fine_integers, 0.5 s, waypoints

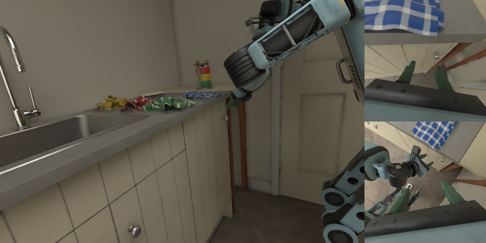R 400 -159 1083, 23 23 -94, 69 -73 -1, 80. L 514 -89 851, 66 -20 -72, -30 -95 -1, 49. Base. Camera 157 844 1064, 57 -78 -26, -82 -56 -12
40044,-15864,108259,-27654,-10975,-4629,7971,51416,-8875,85125,27920,-4318,11270,4930,0,0,0

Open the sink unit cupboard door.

40098,-15785,107496,-27598,-10938,-4556,7971,54267,-15742,77653,27772,-2425,12948,4930,-2,0,0
